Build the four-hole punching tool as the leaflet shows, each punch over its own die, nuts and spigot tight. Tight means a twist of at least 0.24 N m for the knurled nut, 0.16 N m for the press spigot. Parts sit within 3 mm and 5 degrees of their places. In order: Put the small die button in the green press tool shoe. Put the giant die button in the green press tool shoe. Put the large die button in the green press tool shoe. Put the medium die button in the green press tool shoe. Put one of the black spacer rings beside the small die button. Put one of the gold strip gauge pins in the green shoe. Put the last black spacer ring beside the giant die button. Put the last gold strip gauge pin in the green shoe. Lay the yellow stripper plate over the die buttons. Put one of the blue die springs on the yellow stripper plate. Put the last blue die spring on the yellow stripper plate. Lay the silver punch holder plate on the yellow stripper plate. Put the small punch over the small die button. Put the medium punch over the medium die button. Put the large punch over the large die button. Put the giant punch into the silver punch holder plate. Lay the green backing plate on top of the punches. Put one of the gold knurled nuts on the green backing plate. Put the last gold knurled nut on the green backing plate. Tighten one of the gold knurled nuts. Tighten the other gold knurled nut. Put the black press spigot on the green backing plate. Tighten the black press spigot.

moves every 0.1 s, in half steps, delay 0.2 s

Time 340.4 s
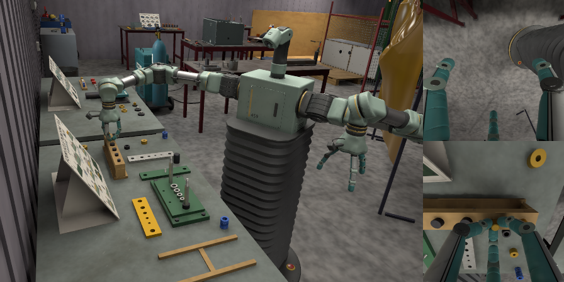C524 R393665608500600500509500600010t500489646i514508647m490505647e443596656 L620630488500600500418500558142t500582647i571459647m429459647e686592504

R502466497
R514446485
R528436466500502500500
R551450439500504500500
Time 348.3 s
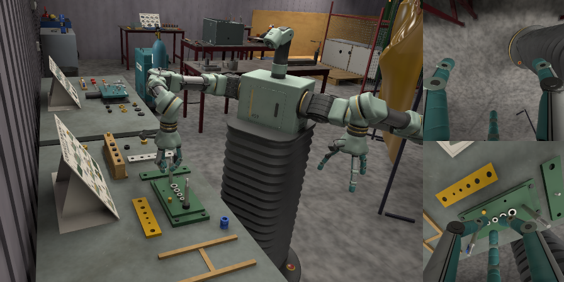C524 R468647518497600500552501586022t500481647i516509647m484510647e450586586 L621630488500600500418500558142t500582647i571459647m429459647e686592504

R438520619501492498500
R442522619500492500500
R444522618500492500500
R442524617501492498500
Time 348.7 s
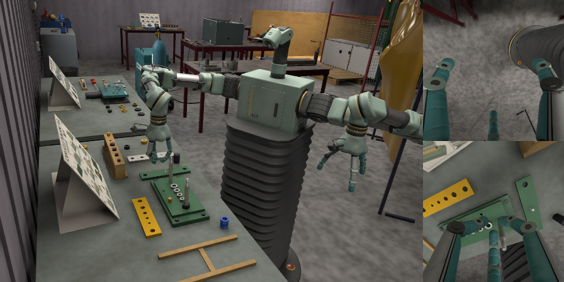C524 R457651539498600500548501588022t500481647i516509647m484510647e442588608 L621630488500600500418500558142t500582647i571459647m429459647e686592504

R438524616501492498500
R436524615501492498500
R434524613500492500500
R434522611500490500500
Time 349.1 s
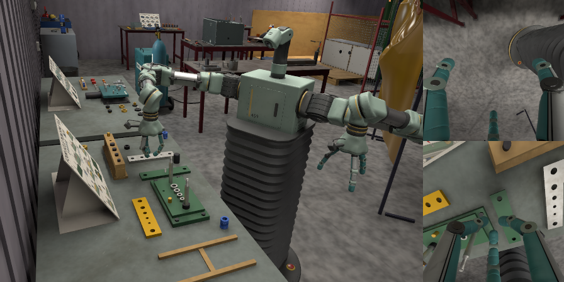C524 R446656559499600500544500590022t500481647i516509647m484510647e439591629 L621630488500600500418500558142t500582647i571459647m429459647e686592504

R433520612500490500500
R432520617501492498500
R434522618501492498500
R434524618501492498500
